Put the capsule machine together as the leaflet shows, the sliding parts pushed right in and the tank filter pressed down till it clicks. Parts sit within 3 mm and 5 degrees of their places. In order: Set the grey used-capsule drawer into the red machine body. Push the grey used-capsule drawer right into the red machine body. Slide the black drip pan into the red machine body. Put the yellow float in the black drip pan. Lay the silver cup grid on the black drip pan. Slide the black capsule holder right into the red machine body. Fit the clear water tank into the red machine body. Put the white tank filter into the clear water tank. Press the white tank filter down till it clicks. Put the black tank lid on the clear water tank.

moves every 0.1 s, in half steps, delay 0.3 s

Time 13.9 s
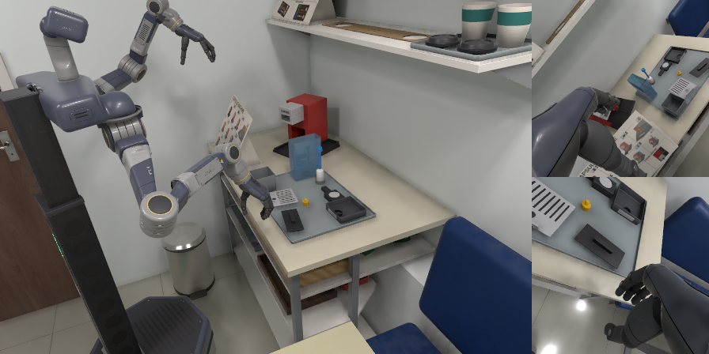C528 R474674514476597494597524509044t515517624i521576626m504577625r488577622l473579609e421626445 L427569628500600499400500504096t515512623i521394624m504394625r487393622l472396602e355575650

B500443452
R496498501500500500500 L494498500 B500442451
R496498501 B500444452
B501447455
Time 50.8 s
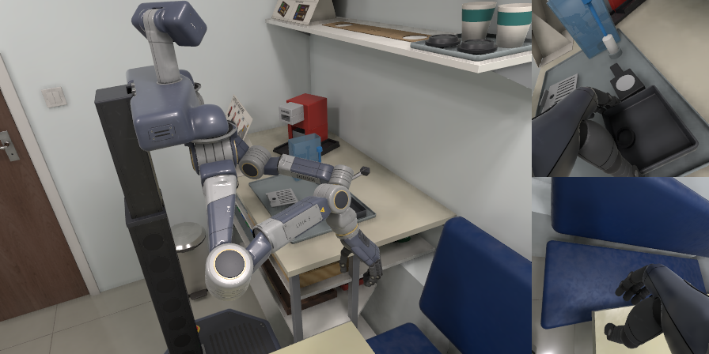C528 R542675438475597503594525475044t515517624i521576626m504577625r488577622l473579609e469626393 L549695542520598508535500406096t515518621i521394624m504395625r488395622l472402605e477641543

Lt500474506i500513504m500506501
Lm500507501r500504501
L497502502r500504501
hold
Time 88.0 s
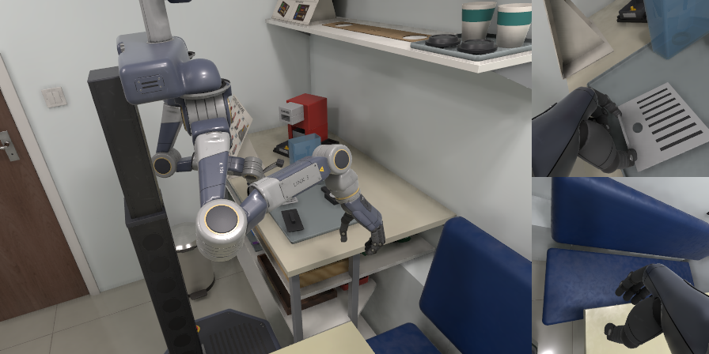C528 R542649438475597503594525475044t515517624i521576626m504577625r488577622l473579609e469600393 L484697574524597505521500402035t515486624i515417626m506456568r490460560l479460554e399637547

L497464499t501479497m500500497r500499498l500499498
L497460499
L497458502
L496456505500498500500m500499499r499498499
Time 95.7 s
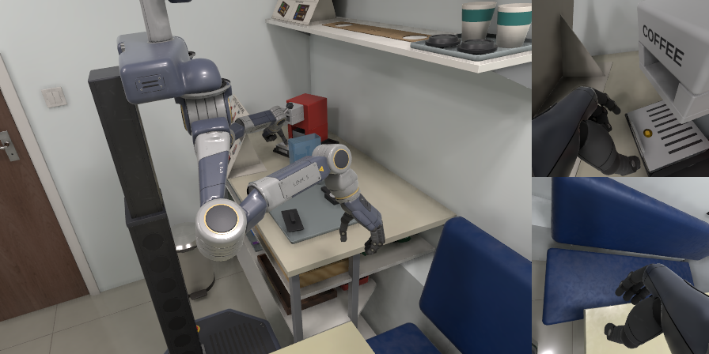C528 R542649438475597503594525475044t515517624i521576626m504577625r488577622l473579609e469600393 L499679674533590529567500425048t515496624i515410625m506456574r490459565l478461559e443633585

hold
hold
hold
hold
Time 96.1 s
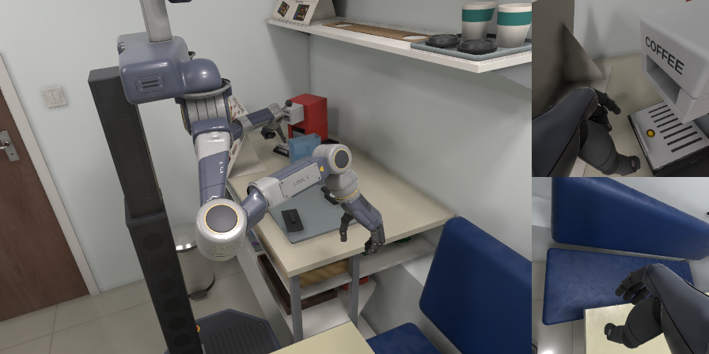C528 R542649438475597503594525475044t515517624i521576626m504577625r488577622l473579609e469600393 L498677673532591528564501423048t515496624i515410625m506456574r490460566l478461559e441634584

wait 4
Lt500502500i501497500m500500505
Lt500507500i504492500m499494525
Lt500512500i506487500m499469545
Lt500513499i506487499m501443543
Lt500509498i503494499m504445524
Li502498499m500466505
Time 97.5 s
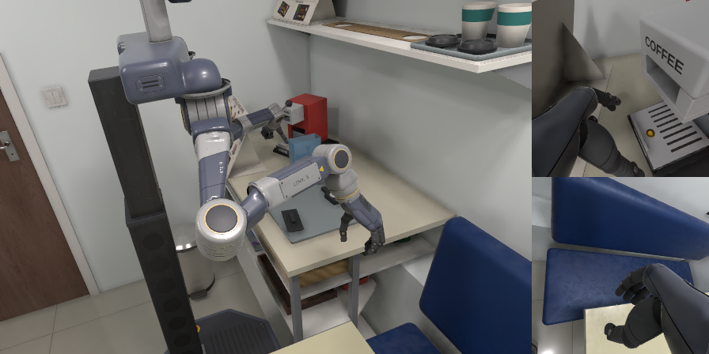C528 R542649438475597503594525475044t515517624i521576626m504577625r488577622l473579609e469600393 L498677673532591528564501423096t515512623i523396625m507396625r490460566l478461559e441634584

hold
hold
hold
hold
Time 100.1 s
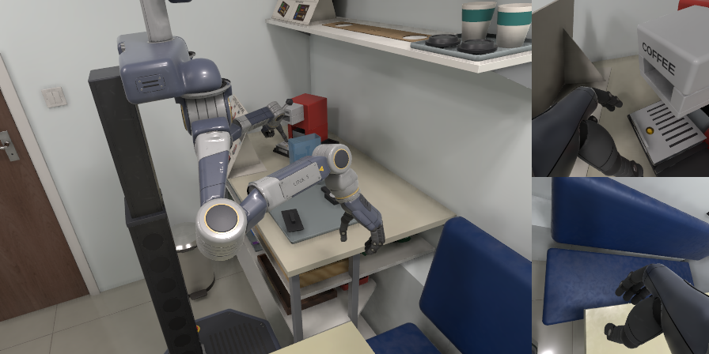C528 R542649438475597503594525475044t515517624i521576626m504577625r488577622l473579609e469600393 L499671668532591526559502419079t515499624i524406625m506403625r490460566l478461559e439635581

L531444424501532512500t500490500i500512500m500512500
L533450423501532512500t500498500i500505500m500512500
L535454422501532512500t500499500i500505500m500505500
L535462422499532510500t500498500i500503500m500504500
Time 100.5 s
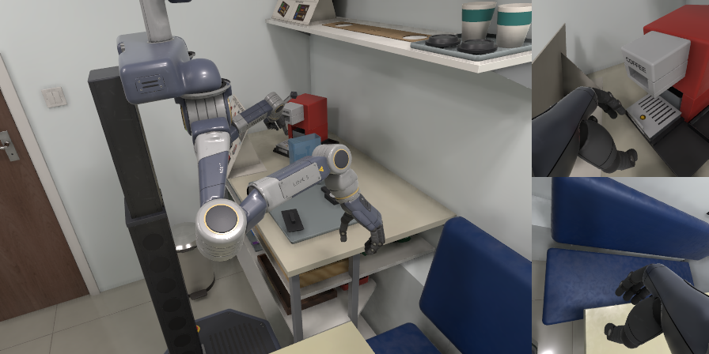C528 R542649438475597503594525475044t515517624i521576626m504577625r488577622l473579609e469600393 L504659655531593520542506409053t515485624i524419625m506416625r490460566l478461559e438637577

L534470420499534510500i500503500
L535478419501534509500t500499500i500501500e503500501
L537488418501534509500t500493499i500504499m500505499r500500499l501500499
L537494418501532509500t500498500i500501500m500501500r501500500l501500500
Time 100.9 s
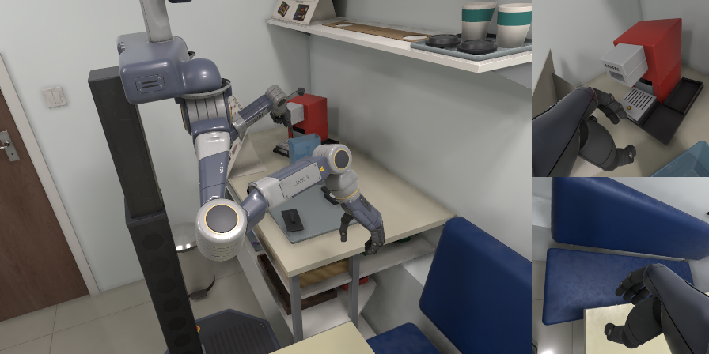C528 R542649438475597503594525475044t515517624i521576626m504577625r488577622l473579609e469600393 L512649637527595514518510402040t515481624i524426625m506426625r490460566l478461559e438637575

L538504415501532509500t500494499i500503499m500503499r500500499l501500499
L539510417500534507500t500502501i500498501m500498501r500500501l500500501
L539518417500534507500
L536526421502534506500
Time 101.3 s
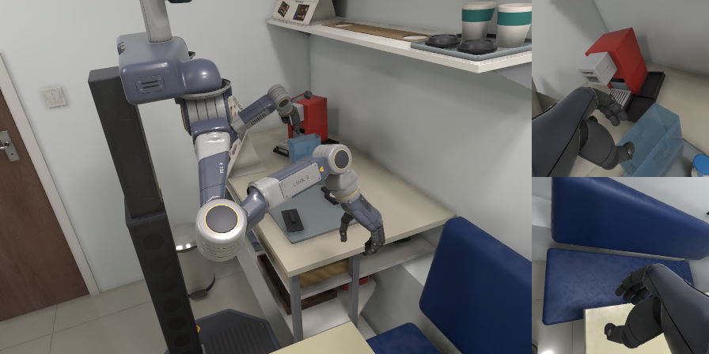C528 R542649438475597503594525475044t515517624i521576626m504577625r488577622l473579609e469601393 L522646616522597509488511401032t515476624i524429625m506430625r490460565l479461559e439638574

L535532426502534506500m500499500
L534536432500534507500t500501500
L530542440500532507500
L527548451502532506500
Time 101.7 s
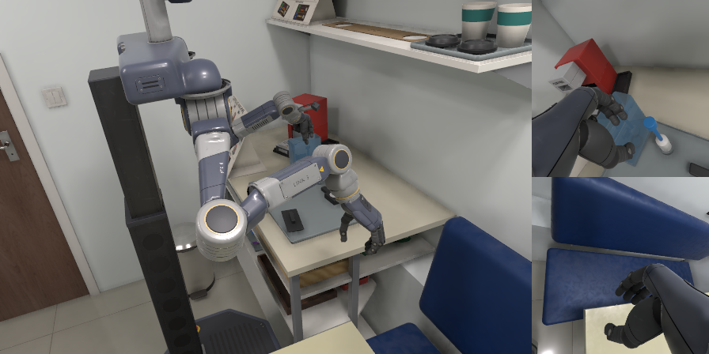C528 R542649438475597503594525475044t515517624i521576626m504577625r488577622l473579609e469601393 L530651598518598505463511408035t515478625i524427626m506428626r490460566l479461560e440638572

L525552457500534507500
L523554466500532507500
L522558476500532507500e501498509
L519560482500534507500e501496512
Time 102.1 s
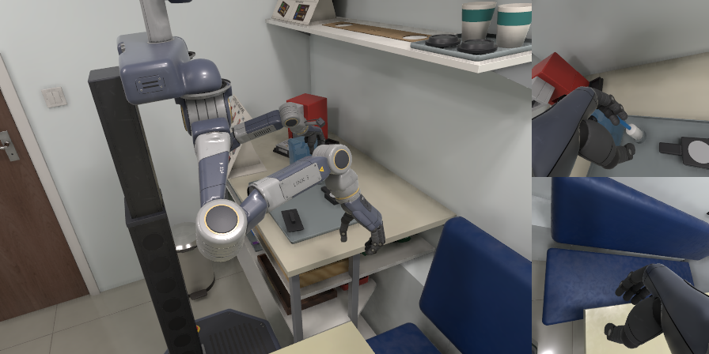C528 R542649438475597503594525475044t515517624i521576626m504577625r488577622l473579609e469601393 L537661585512599502440509420036t515479625i524427626m506428625r490460566l479461560e440638571

L514558496500534507500
L509552506500532507500
L503540515501528504500
L499528520501524504500
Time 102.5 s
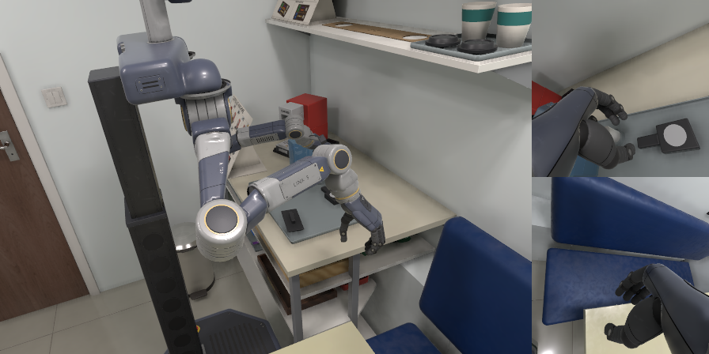C528 R542649438475597503594525475044t515517624i521576626m504577625r488577622l473579609e469600393 L541672580507600500424505436036t515479625i524427626m506428625r490460566l479461560e440637572

L496518515499518503500
L495512511501512502500
L496506505501506502500
L498500504500502500500
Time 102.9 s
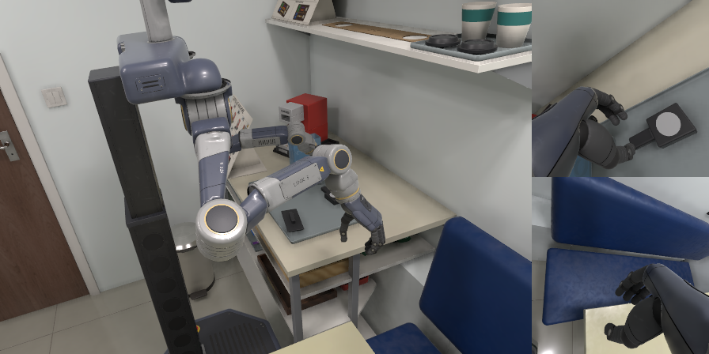C528 R542649438475597503594525475044t515517624i521576626m504577625r488577622l473579609e469600393 L543682582501600500411501454036t515479625i524427626m506428625r490460566l479461560e440637574

hold
hold
L496520501500496500500
L494540499500494500500
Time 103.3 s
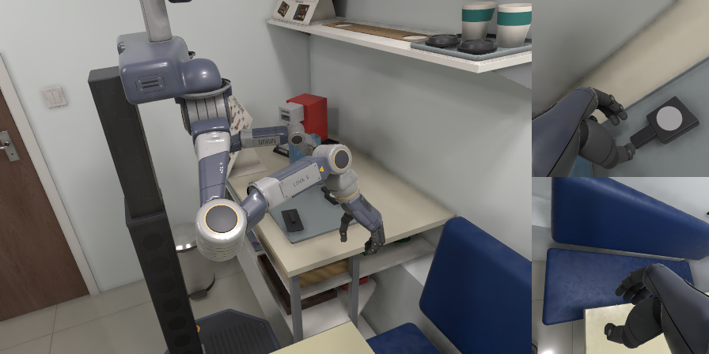C528 R542649438475597503594525475044t515517624i521576626m504577625r488577622l473579609e469600393 L543684583500600500409500460036t515479625i524427626m506428625r490460566l479461560e440637575

L496546498500494500500
L497542499500496500500
L497538499
L497530502
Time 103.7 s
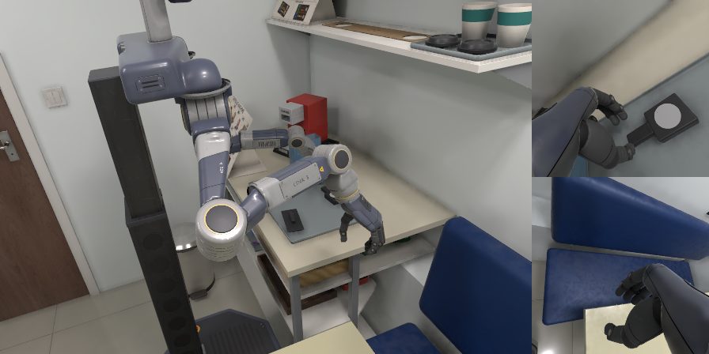C528 R542649438475597503594525475044t515517624i521576626m504577625r488577622l473579609e469600393 L542688583500600500410500457036t515479625i524427626m506428625r490460566l479461560e439637574

L497516502
hold
hold
Lt500495500i500506500m500504500
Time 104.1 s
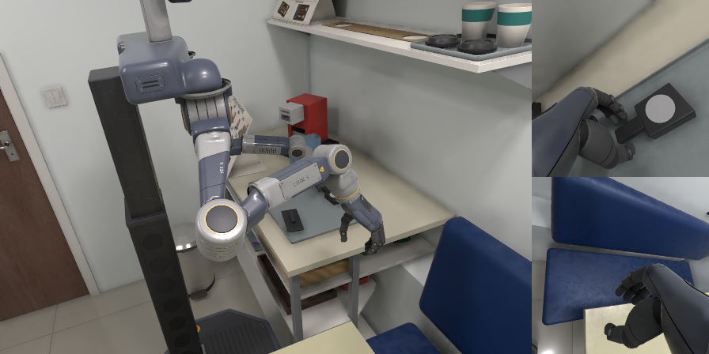C528 R542649438475597503594525475044t515517624i521576626m504577625r488577622l473579609e469600393 L542697583500600500410500456036t515479625i524427626m506428625r490460566l479461560e440637573

Lt500494500i500507500m500505500
Li500507500m500505500
Lt500495500i500507500m500505500
Lt500495500i500507500m500505500
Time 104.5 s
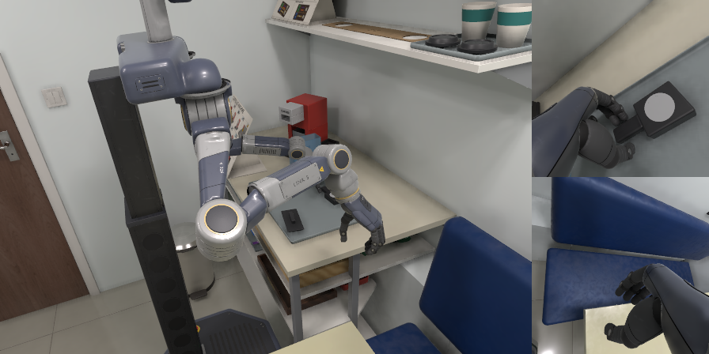C528 R542649438475597503594525475044t515517624i521576626m504577625r488577622l473579609e469600393 L542697583500600500410500456029t515475625i524432626m506431625r490460566l479461560e440637573

Lt500498500i500502499m500505500
Lt500500499m500505500
Lt501492498i499507498m500502499
Lt502481494i499512497m500506496r500500498l500500498
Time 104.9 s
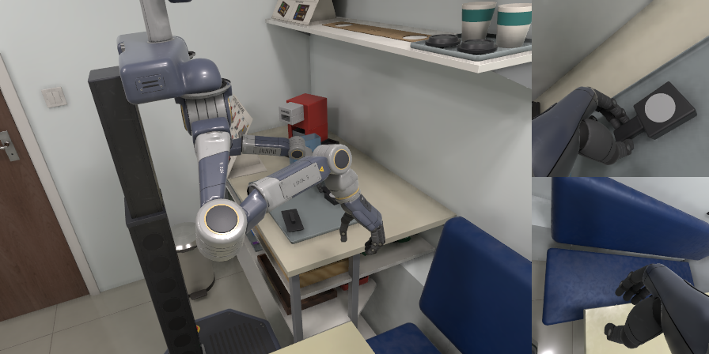C528 R542649438475597503594525475044t515517624i521576626m504577625r488577622l473579609e469600393 L542697583500600500410500456021t515472625i524437627m506436626r490460566l479461560e440637573

Lt503471490i498516496m500510495r500500497l501500497
Lt503469488i497517494m499512494
Lt503470489m499512495r500500497l501499497
Lr500500497
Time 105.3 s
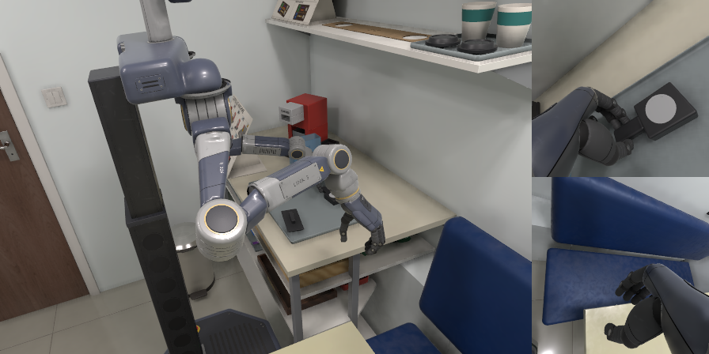C528 R542649438475597503594525475044t515517624i521576626m504577625r488577622l473579609e469600393 L542697583500600500410500456019t515472624i524438626m506437625r490460565l478461559e440637573

Ll500500498
Lr500500497l500500498
L498498501
L498486501t504470489r500499497l500499498
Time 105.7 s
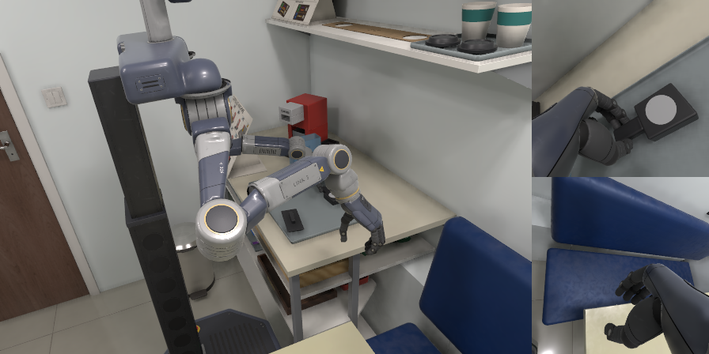C528 R542649438475597503594525475044t515517624i521576626m504577625r488577622l473579609e469600393 L542697583500600500410500456018t514471624i524439626m506438625r490460561l479460555e440637573

L498476501500498500500
L497476499500496500500
L498478497500494500500r500499498l500499498
L497478495499490498500
L494478492499488498500
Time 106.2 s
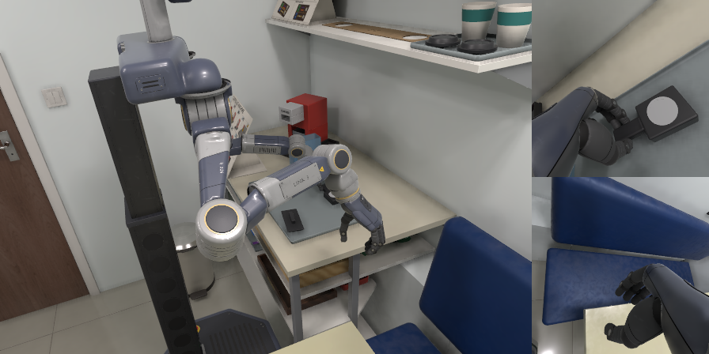C528 R542649438475597503594525475044t515517624i521576626m504577625r488577622l473579609e469600393 L542694583500600500411500455018t514471624i524438626m506438625r490459558l479459552e440637573

L494482492500490500500t505470489r499498499
L496486493500492500500
L496490498
hold
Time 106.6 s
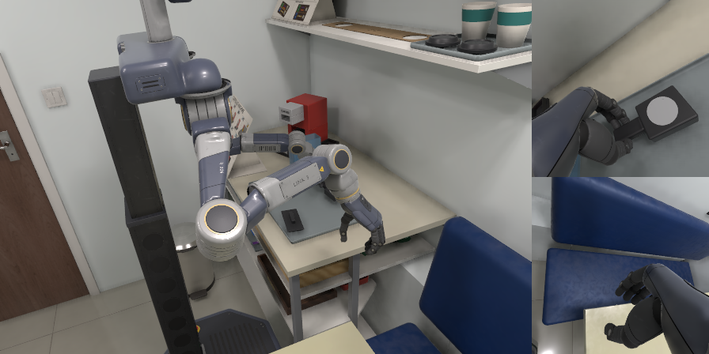C528 R542649438475597503594525475044t515517624i521576626m504577625r488577622l473579609e469600393 L542690581500600500414500449018t514471624i524438626m506438625r490458556l478458551e440638572

hold
hold
L491478497500492500500
L482452495499482498500
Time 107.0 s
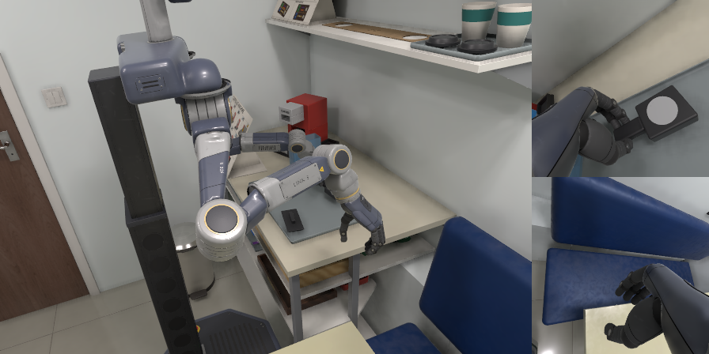C528 R542649438475597503594525475044t515517624i521576626m504577625r488577622l473579609e469600393 L541689581500600500416500446018t514471624i524438626m506438625r490457556l478458551e440638572

L474430500499474498500
L469418511499468498500
L466414520499466498500
L462418530500466500500
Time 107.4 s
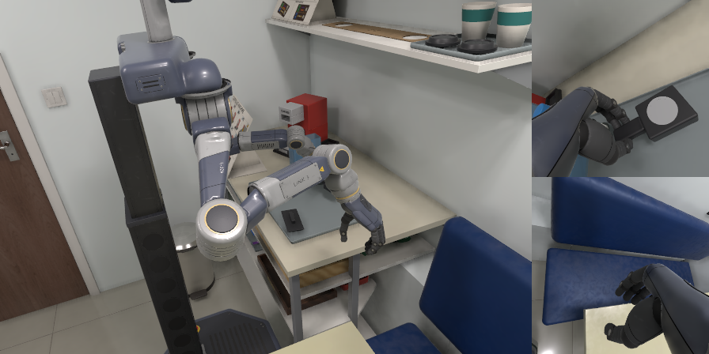C528 R542649438475597503594525475044t515517624i521576626m504577625r488577622l473579609e469600393 L539682580501600500421500439018t515471624i524438626m506438625r490457556l478458551e439638571

L463424539500464500500e514494514
L463432546499464498500
L460442553499464498500
L459450558500464500500
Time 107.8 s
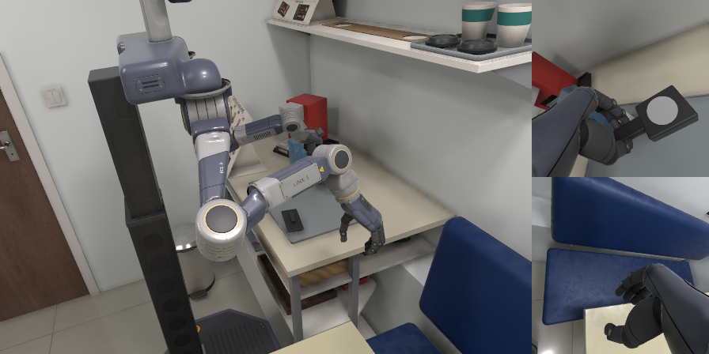C528 R542649438475597503594525475044t515517624i521576626m504577625r488577622l473579609e469600393 L532664585502600500439501421018t514471624i524438626m506438625r490457556l478458551e439638570

L461460564500464500500
L461470569499466498500
L461480571499466498500
L463486570500466500500
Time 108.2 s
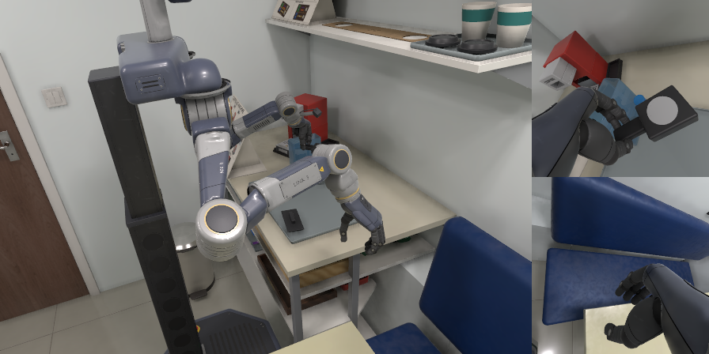C528 R542649438475597503594525475044t515517624i521576626m504577625r488577622l473579609e469600393 L523651598503600500467501406018t515471624i524438626m506438625r490457556l478458551e442637574

L463492568500468500500
L465494566501470497500
L464496565501470497500
L465498564500470500500
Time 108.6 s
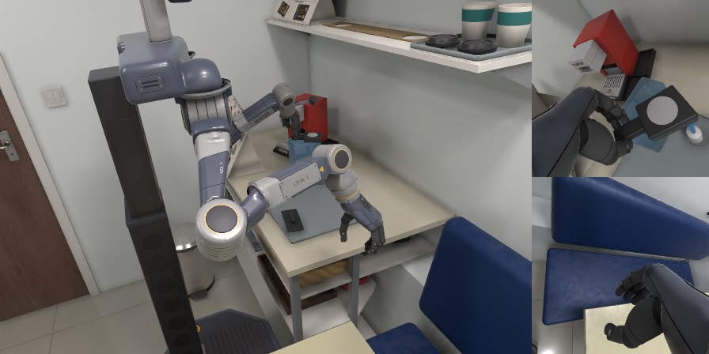C528 R542649438475597503594525475044t515517624i521576626m504577625r488577622l473579609e469600393 L515648614504600501491501400018t515471624i524438626m506438625r490457556l478458551e443636576

L464500562500470500500
L466500561501470497500e504492521
L463498560501468497500e504492524
L460498560499466498500
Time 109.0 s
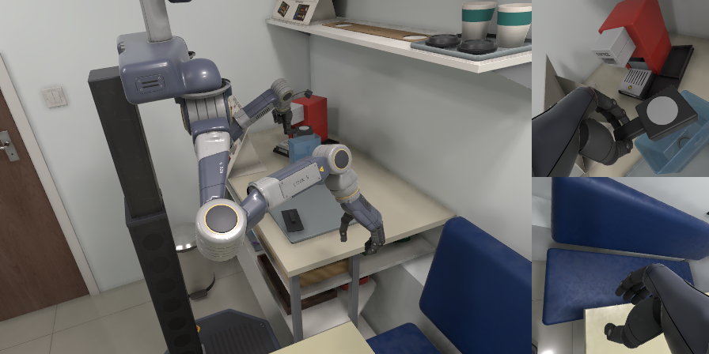C528 R542649438475597503594525475044t515517624i521576626m504577625r488577622l473579609e469600393 L508648628505600501514501401018t515471624i524438626m506438625r490457556l478458551e444635579

L459498561501464497500
L460500563501464497500
L459504565500466500500
L458510566500466500500
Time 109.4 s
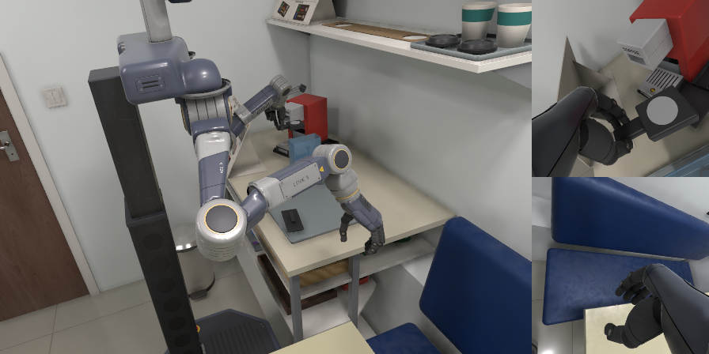C528 R542649438475597503594525475044t515517624i521576626m504577625r488577622l473579609e469601393 L501648640506600502536500407018t515471624i524438626m506438625r490457556l478458551e444633582

L460516567501470497500
L465520564501476497500t506470489
L474518548502484499500
L483514533502490499500
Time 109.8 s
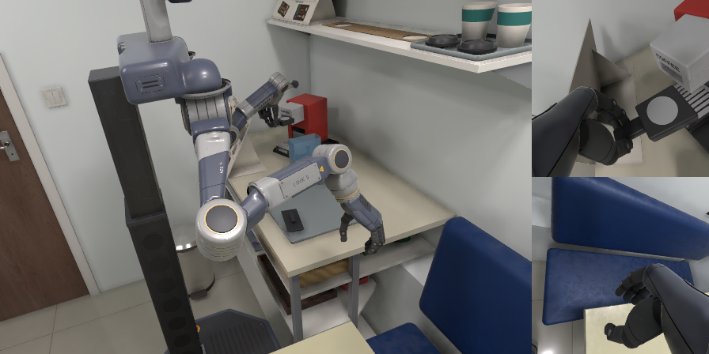C528 R542649438475597503594525475044t515517624i521576626m504577625r488577622l473579609e469600393 L491650656506600504561499421018t515471624i524438626m506438625r490457556l478458551e447630589

L491508515
hold
hold
hold
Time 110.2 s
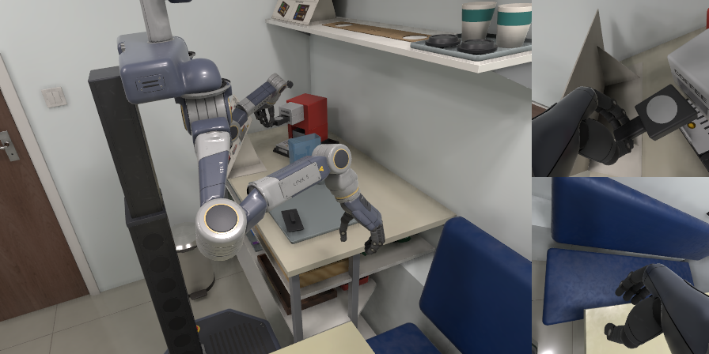C528 R542649438475597503594525475044t515517624i521576626m504577625r488577622l473579609e469600393 L488653664506600504568499427018t516471625i524438626m506438625r490457556l478458551e448628591

L500498500
L501498502500502500500
L502498503502504499500
L502498503
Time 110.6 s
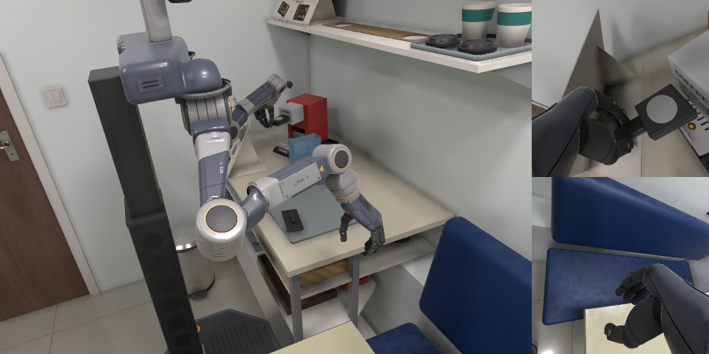C528 R542649438475597503594525475044t515517624i521576626m504577625r488577622l473579609e469600393 L488654664506600504568499427018t516471625i524438626m506438625r490457556l478458551e448628591

L502498503501502497500
L505498504
L504498507500502500500
L506498506
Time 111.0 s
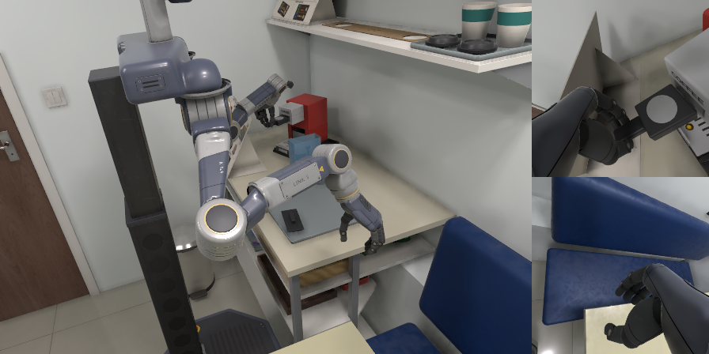C528 R542649438475597503594525475044t515517624i521576626m504577625r488577622l473579609e469600393 L488654665507600505566499425018t516471625i524438626m506438625r490457556l478458551e448628592

L506498506
L507498507
L496498498
Lt504470488
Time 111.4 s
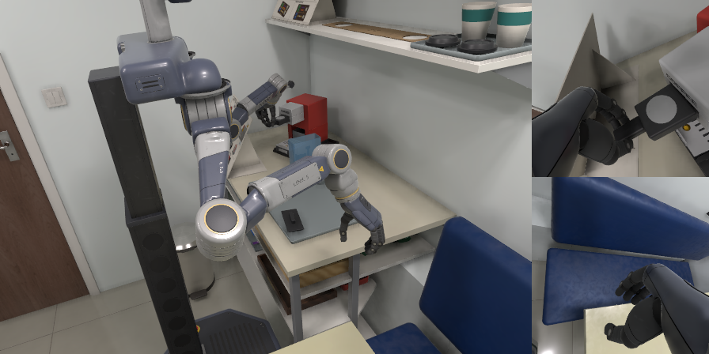C528 R542649438475597503594525475044t515517624i521576626m504577625r488577622l473579609e469600393 L490654666507600504566499425018t515471624i524438626m506438625r490457556l478458551e449627592

hold
hold
hold
hold
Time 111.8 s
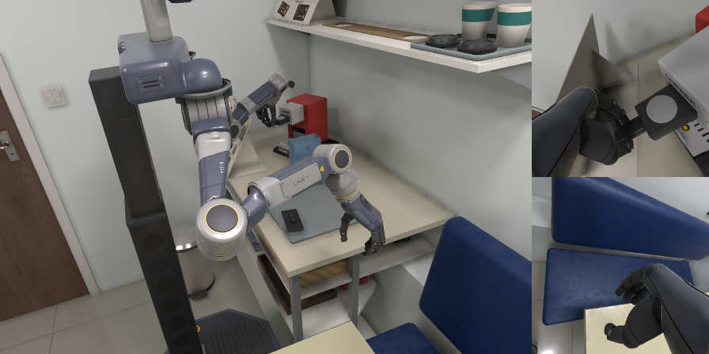C528 R542649438475597503594525475044t515517624i521576626m504577625r488577622l473579609e469600393 L490654666507600505565499424018t516471624i524438626m506438625r490457556l478458551e449627592

L494498494
L489498491
L490498492499500498500
hold
hold
